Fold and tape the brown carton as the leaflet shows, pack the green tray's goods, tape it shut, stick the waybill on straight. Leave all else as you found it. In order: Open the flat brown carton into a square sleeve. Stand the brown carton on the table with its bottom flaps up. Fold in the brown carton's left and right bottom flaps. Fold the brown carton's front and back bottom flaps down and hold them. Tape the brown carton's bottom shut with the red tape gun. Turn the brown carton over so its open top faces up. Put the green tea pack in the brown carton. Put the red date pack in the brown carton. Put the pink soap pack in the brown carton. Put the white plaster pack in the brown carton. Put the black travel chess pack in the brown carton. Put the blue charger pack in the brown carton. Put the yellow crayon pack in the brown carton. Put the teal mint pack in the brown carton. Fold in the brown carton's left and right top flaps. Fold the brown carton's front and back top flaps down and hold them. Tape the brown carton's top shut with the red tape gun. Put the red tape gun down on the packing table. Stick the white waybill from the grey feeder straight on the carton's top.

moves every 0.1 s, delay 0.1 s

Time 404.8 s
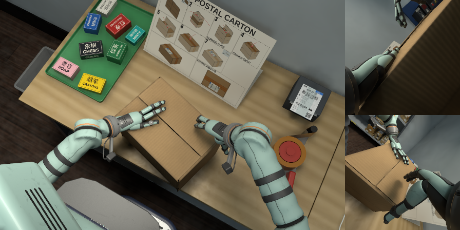C569 R531751324500600501430500571080t513482599i518590604m503591604e571715241 L478774346536591521423542452027t547412561i523376575m503368578e389758281

R536498465t500506503i500489502m500489501 Lt500502503i501504505m500502504
R536498464t500507503i500490500m500488500 Li500504506m500503504
R536498464t500509503i500489500m500488500 Lt500502504i500505507m500503505
R528497473t500511502i500490500m500488500 Lt500502504i500505507m500503505
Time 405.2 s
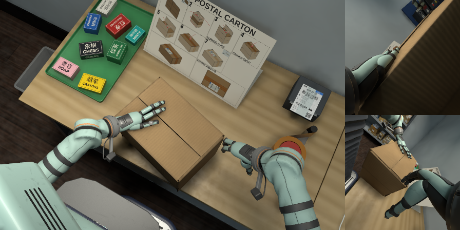C569 R548750309500600501430500571074t513490603i518575605m503577605e574709222 L478773346536591521423542451027t546412562i523377576m503369580e388758281

R512498488i500496500m500495500 Li500505507m500503505
R502499499t500510501i500496500m500495500 Lt501502503m500503505
Rt500512500 Lt502503503i501505506m501503505
Rt500504500i500499500m500499500 Li502505506m501503505
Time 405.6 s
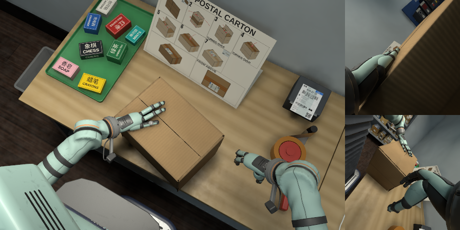C569 R551750306500600500430500571054t513502605i518569606m503569605e574707219 L478773345536591522424542451026t546412562i522378579m503369582e389758281

Rt500514500i500491499m500495499 Lt502503503m502503504
Rt500501500i500499500m500499500 Li501505506m501504505
R499499502t500504500i500501500 Lm501505506
Lt500502503
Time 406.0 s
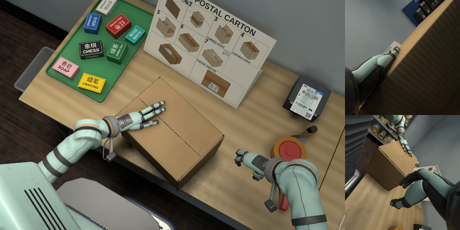C569 R551750306500600500430500571045t513509605i518566605m503567605e574707220 L478773346537590522424543451026t546413563i523378580m504369583e388758281

R499499502m500501500 Li500505506m500506507
Rt500501500 Lt502502503
Li500506507
Lt501502503m501506507
R501499501 Lm501506507
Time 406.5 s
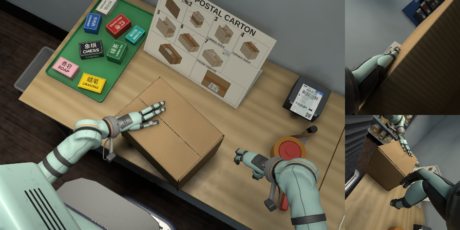C569 R551750306500600500430500571045t513510605i518568605m503568605e574707220 L478773345537590522424543451026t546413563i523379580m503370584e388758280

R504500504501502499500 Lm501507507
R509502508503505497500 Lt502502502m501506507
R516504512505508495500
R523505515506511493500 Lm501507507
